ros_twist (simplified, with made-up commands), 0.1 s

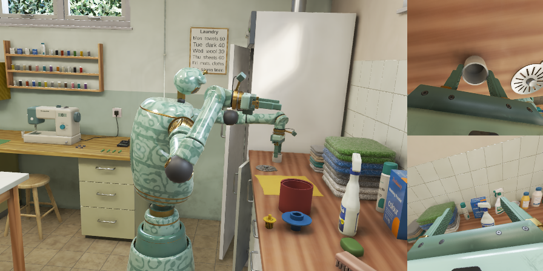R 376 -489 423, 95 -29 -7, -30 -96 1, 110. L 676 220 44, 0 -2 -100, -59 -81 2, 53. Base. Camera -42 -1588 558, 15 97 -22, 99 -14 4

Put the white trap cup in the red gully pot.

right_twist: {linear: {x: 0.000, y: 0.000, z: 0.000}, angular: {x: 0.00, y: 0.00, z: 0.00}}
right_gripper: {position: 0.110}
left_twist: {linear: {x: 0.000, y: 0.000, z: 0.070}, angular: {x: 0.00, y: 0.00, z: 0.00}}
left_gripper: {position: 0.049}
cmd_vel: {linear: {x: 0.000, y: 0.000}, angular: {z: 0.00}}
